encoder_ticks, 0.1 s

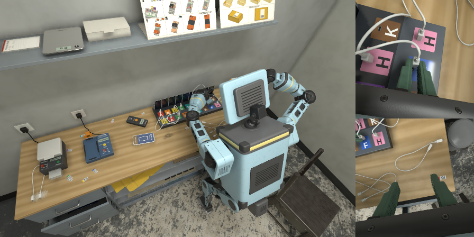R joints 155 69 -96 119 104 -98 51, 434 -336 1106, 26 1 -97, -1 -100 -2, 56. L joints 108 -2 -85 47 107 -61 -49, 621 -121 874, 0 -60 -80, -100 -1 1, 10. Torso joints 386. Base. Camera -238 676 2036, 54 -30 -78, -40 -91 6
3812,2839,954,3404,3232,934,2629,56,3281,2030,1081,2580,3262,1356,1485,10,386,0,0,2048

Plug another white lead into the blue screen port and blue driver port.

3812,2839,954,3404,3232,933,2629,56,3270,2049,1093,2595,3269,1360,1469,0,386,0,0,2048
